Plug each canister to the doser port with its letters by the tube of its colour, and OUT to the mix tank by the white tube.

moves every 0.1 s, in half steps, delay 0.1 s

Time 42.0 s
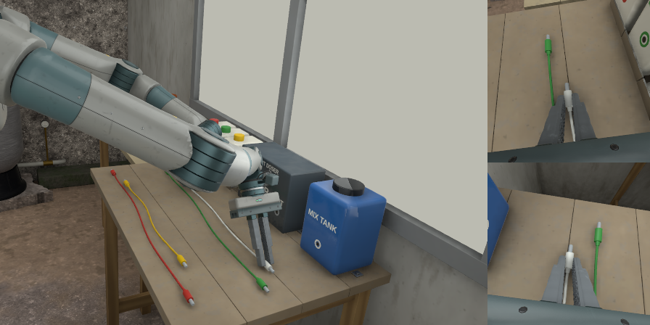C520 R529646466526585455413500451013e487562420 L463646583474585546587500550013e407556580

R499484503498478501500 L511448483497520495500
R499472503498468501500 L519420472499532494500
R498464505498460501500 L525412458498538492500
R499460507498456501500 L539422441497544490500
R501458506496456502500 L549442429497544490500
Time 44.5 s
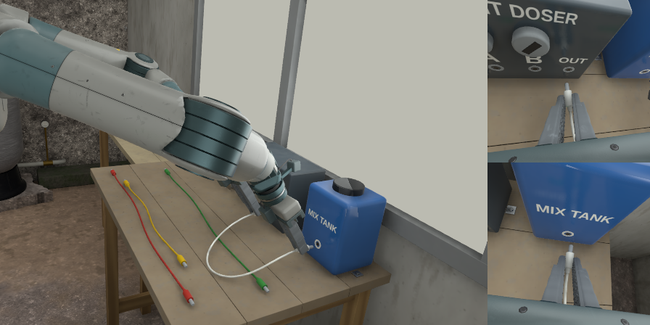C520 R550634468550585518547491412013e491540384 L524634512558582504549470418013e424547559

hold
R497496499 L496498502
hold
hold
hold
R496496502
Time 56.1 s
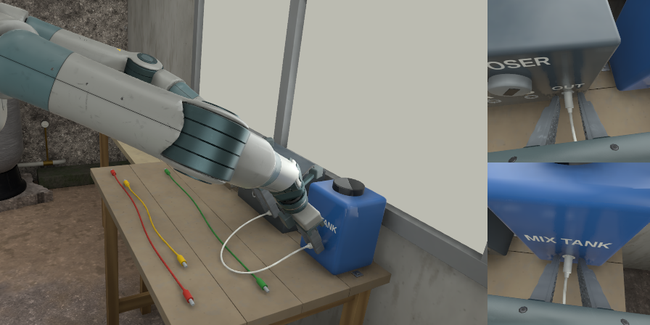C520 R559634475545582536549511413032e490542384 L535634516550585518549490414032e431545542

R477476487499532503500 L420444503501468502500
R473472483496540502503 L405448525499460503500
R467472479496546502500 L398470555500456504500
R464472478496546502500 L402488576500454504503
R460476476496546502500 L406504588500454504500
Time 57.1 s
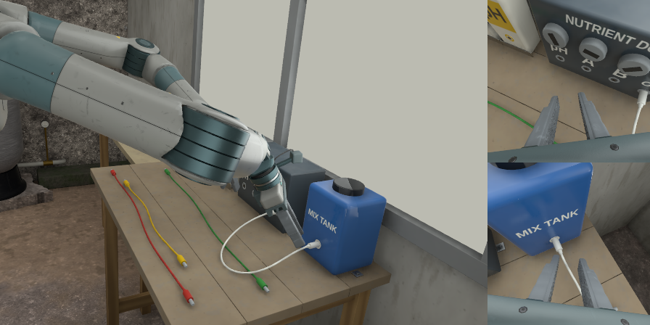C520 R547627467553584504492509401035e491543386 L500627539529586542589492454035e423537566

R454506477495546503500 L410508592501454506500
R454510477496546502500 L410508592500454504503
R456510476497546504500 L410508592500456504500
R454510477497546504500 L409510590502456504500
R456510476496546502500 L409510590502456504500
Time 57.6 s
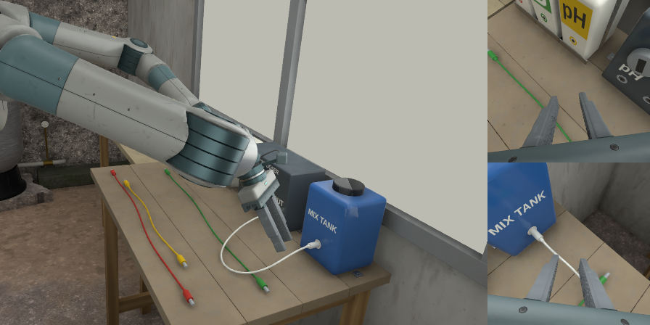C520 R536629461548586481455506411038e491548393 L480629562508587549599496491038e412539581

R454512477495546503500 L409510590502454504500
R457512478495546503500 L409508590500454504500
R457510478496546505500 L409508590500454504500
R460508480497546504500 L409508590500456504500
R463508481497546504500 L411508589502456504500
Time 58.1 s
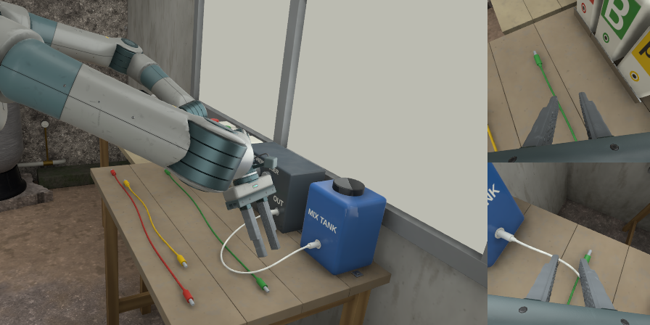C520 R527632456536586464427502432038e490553399 L460631582489586549597498525038e401540593

R469506484496540502500 L418508581502460504500
R476506488496532502500 L431506570501468502500
R485502492498520501500 L453504545501480502500
hold
hold
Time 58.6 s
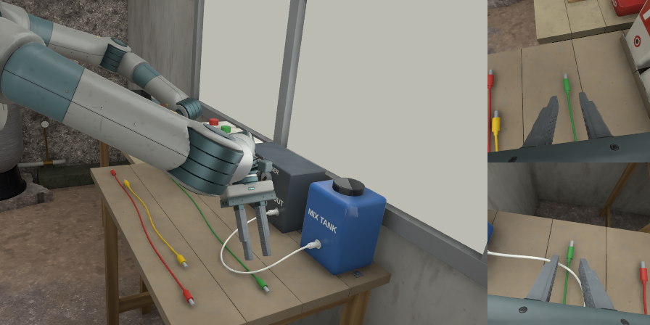C520 R522633454524586455412500452038e489555403 L446633597476586545588500547038e392541600

hold
hold
hold
R497498499
L499496498
hold
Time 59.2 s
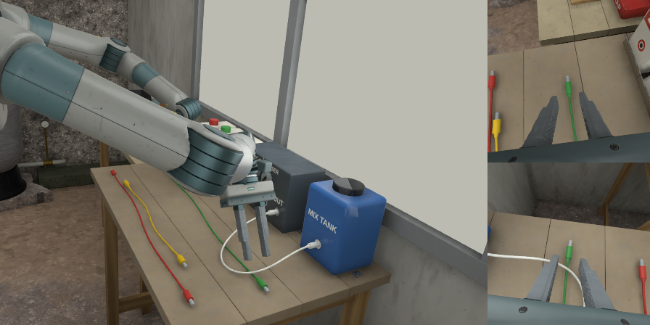C520 R521633454524586455412500453038e489555403 L446633598475585546588500548038e392541600

R499498498
hold
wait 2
R505516484500500500496 L490520512
R512536471500500500492 L482542525500502500500
R515556463 L476560535500504500500
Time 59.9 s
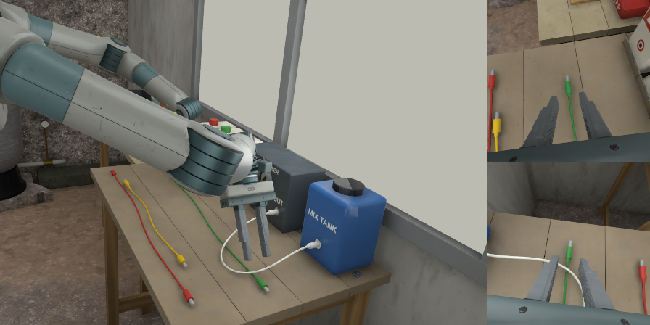C520 R522634453524586455412500453038e489555402 L446634598475585546588500548038e392541600

R514560470 L477560534499506498500
R508550480 L483550527
R505534488 L488534520
R500516496 L492518511
hold
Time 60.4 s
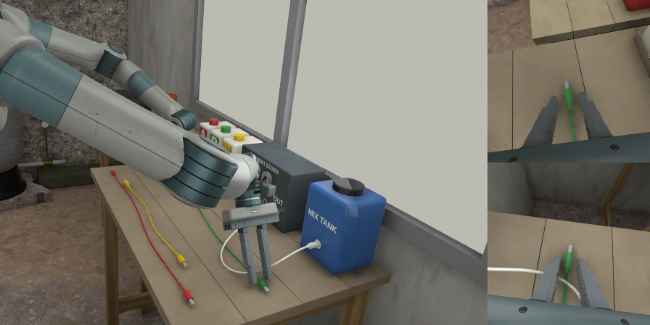C520 R524645447524586454412500453030e487560400 L442646605476586546589500546038e388547601

hold
R499500498500500500470 L496502502500500500462
hold
hold
R497500499
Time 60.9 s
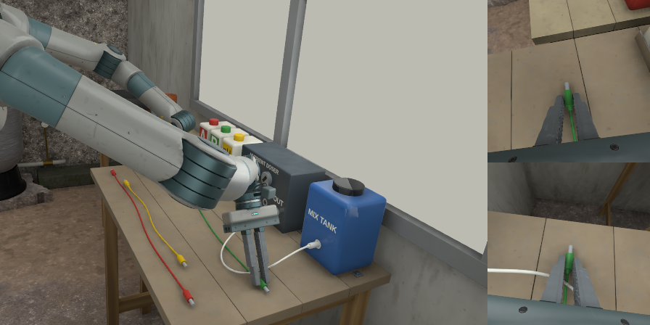C520 R525646447524586455412500453013e487560400 L442646605476586546589500546013e387547601

R495498498500498500500 L498500501500502500500
R476488488502490499500 L500492500500510500500
R451474476502480499500 L504484498500520500500
R427458468504468498500 L504470495501532502500
R414448470504460498500 L507460492501538502500
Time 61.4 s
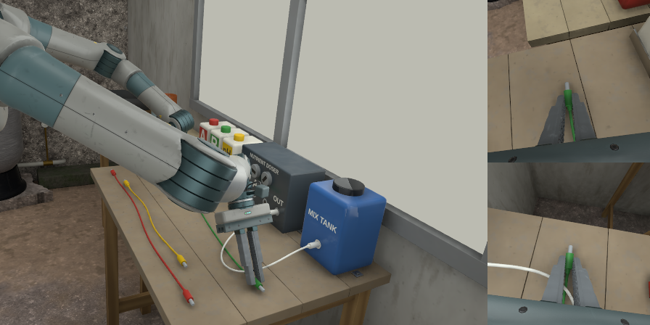C520 R520644445528586457416501446013e487559395 L442645605480586547592500539013e387546602

R412444496503456501500 L507456492501542502500
R421446530503456501500 L511454494501542502500
R439452568503456501500 L513456495501544502500
R456458593502454499500 L519456497498544501500
R469464604504454498500 L521458496499544503500
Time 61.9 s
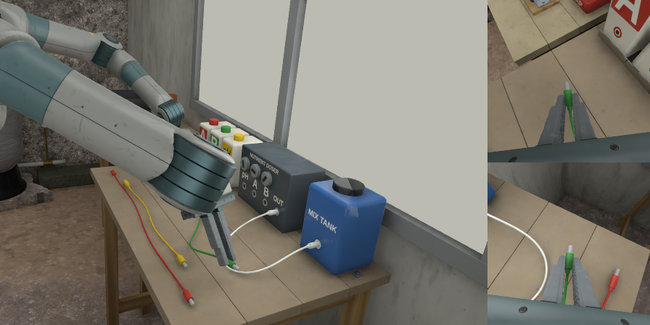C520 R504633449541587472438504422013e487555386 L445636604495585552600501508013e383539606

R474468606504454498500 L525460496498544501500
R486474607504454500500 L529464496501544502500
R494480609504454500500 L534470500500544500500
R506486610506454499500 L539480502501544502500
R513492611506454499500 L544488506500544500500
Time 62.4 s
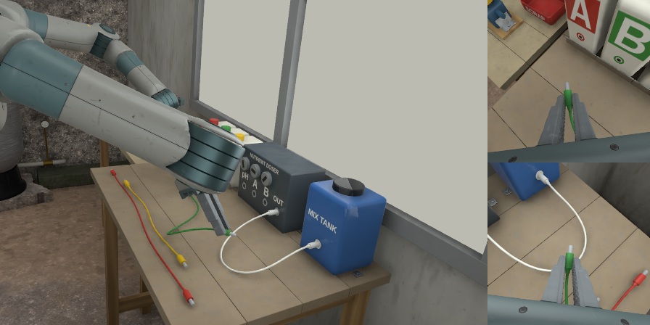C520 R500627473548587490469506405013e490553399 L451628603512585551597502474013e380532609

R519496610506454499500 L545496508500544500500
R521498609504454500500 L544502511500544500500
R521498609505454497500 L542508512500544500500
R522496611505454497500 L540512513500544500500
R523500610506454499500 L539514514500544500500
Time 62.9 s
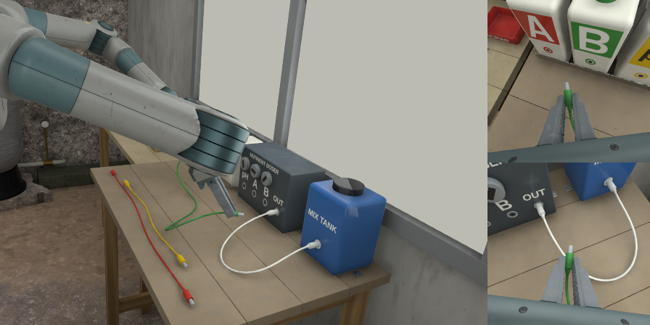C520 R505627498549587510504509400013e492550410 L461629606527586544582503444013e378529611

R528504605506454499500 L536516513500544500500
R536514599506454499500 L530518514500544500500
R546524589506454499500 L525518514501542502500
R550534569504460500500 L519514510501538502500
R546534546504466500500 L517510507502532499500
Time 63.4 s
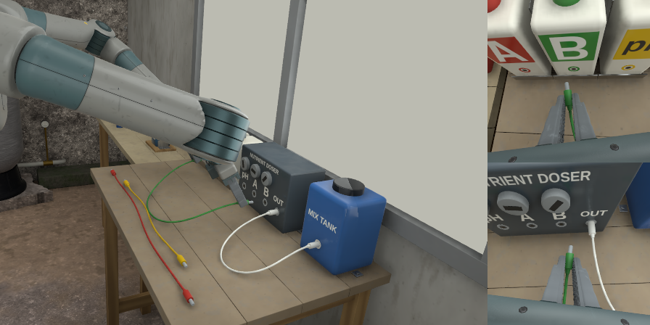C520 R513630520543586529538512408013e492548419 L469633609539586533559504420013e375529612

R532524522504480498500 L508506503500520500500
R514512506502490499500
L499498498500502500500
hold
hold
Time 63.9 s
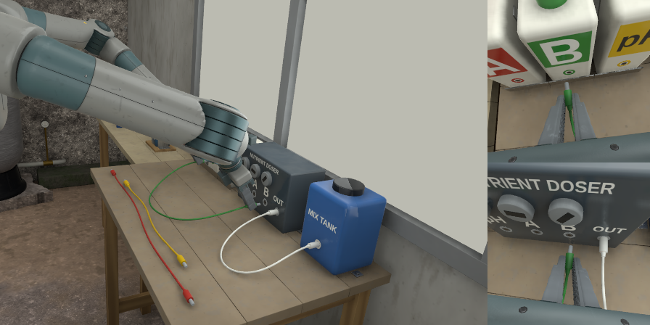C520 R519634525539585535549513414013e491549420 L471634610543586529550504413013e374529613

hold
hold
R498498496 L500498496
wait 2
R498498496 L498496496
hold
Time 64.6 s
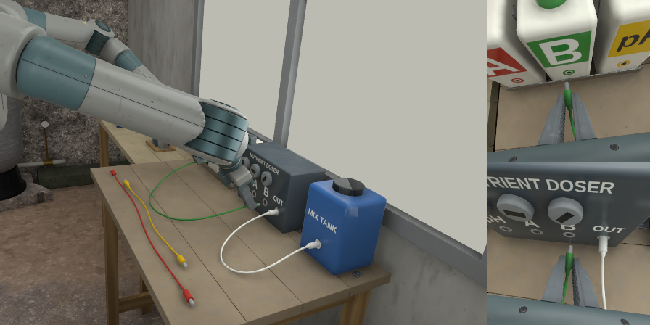C520 R519634525539585535549513414013e491549420 L471634609543586529550504413013e374529612

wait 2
R506498508 L510498497
R512496519502500499500 L519498497502502499500
R518496522 L525498500
R518496518 L524498508
R520498512 L521496509
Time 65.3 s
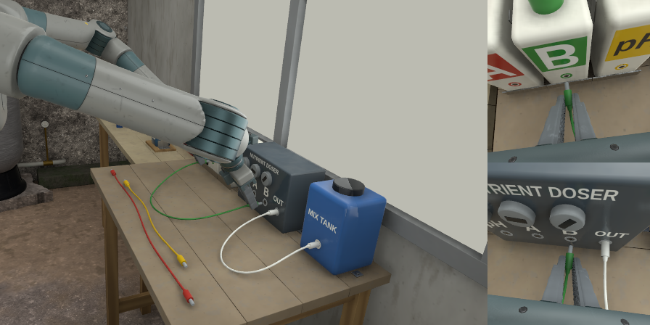C520 R520634527539585535549513414013e491549423 L473634609543585529549505413013e376529611

R519496510 L519496510
R521496509501500497500 L521496509501500497500
R525496509 L524496515
R533496512498500492500 L528496519498500492500
R542494516494500488500 L535494524494500488500
